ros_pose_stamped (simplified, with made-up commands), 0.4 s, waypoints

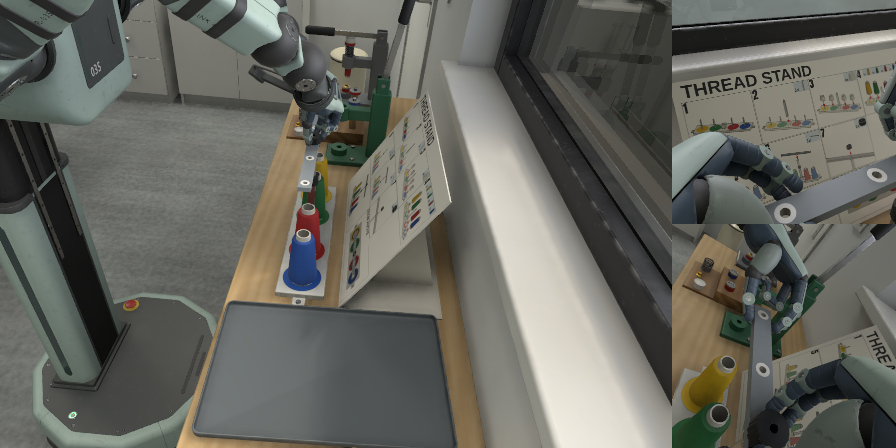R 497 -4 1006, -16 10 -98, 51 86 0, 21, tips 11 24 103, 20 57 105, 5 57 104, -9 34 53. L 495 129 993, -1 -71 -70, -100 1 0, 22, tips 12 -22 104, 20 -57 105, 6 -56 105, -8 -34 55. Base. Camera 558 -788 1430, -1 78 -62, 100 6 7
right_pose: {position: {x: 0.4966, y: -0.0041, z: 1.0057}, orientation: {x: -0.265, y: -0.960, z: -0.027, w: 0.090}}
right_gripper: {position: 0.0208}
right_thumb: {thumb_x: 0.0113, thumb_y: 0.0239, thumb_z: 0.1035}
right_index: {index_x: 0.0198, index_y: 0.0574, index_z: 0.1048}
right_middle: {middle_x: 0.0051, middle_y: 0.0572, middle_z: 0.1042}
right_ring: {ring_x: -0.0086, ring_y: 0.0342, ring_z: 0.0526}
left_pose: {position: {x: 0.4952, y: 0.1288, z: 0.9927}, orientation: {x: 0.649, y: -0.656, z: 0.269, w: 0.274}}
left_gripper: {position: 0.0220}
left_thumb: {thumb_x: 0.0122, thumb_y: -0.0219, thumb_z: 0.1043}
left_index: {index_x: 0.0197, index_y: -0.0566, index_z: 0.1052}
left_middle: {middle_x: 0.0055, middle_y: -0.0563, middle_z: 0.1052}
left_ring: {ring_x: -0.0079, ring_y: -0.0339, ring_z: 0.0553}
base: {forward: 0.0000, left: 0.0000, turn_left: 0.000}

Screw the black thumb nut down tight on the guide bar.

right_pose: {position: {x: 0.4949, y: -0.0033, z: 1.0051}, orientation: {x: -0.657, y: -0.748, z: -0.059, w: 0.070}}
right_gripper: {position: 0.0058}
right_thumb: {thumb_x: 0.0146, thumb_y: 0.0423, thumb_z: 0.0976}
right_index: {index_x: 0.0188, index_y: 0.0474, index_z: 0.1018}
right_middle: {middle_x: 0.0044, middle_y: 0.0482, middle_z: 0.1013}
right_ring: {ring_x: -0.0086, ring_y: 0.0342, ring_z: 0.0498}
left_pose: {position: {x: 0.4954, y: 0.1298, z: 0.9924}, orientation: {x: 0.649, y: -0.656, z: 0.270, w: 0.275}}
left_gripper: {position: 0.0222}
left_thumb: {thumb_x: 0.0120, thumb_y: -0.0217, thumb_z: 0.1044}
left_index: {index_x: 0.0201, index_y: -0.0566, index_z: 0.1053}
left_middle: {middle_x: 0.0055, middle_y: -0.0564, middle_z: 0.1052}
left_ring: {ring_x: -0.0081, ring_y: -0.0339, ring_z: 0.0548}
base: {forward: -0.0001, left: 0.0002, turn_left: 0.000}
